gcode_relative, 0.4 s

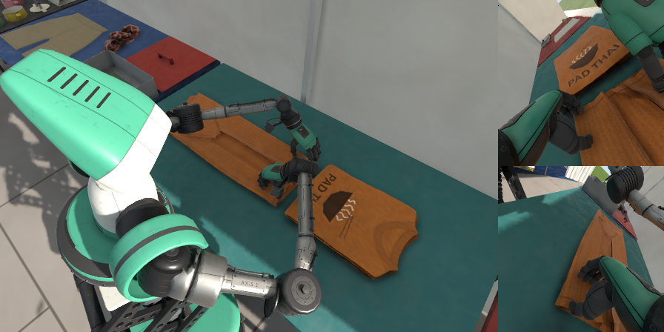R 467 -61 37, 0 0 -100, -23 97 -1, 47, tips 15 15 125, 21 78 125, 4 78 125, -12 78 122, -28 80 109. L 644 -10 36, 1 0 -100, -25 97 0, 46, tips 15 -16 124, 21 -78 125, 4 -78 125, -13 -79 122, -27 -80 109. Base. Camera 102 -537 902, 32 55 -77, 83 -56 -5

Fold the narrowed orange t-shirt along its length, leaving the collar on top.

T1 G91 G1 X-0.5 Y0.1 Z-10.5 A0.0 B0.0 C0.0 S47.2
T2 G91 G1 X-0.3 Y0.2 Z-9.7 A0.0 B0.0 C0.0 S46.9
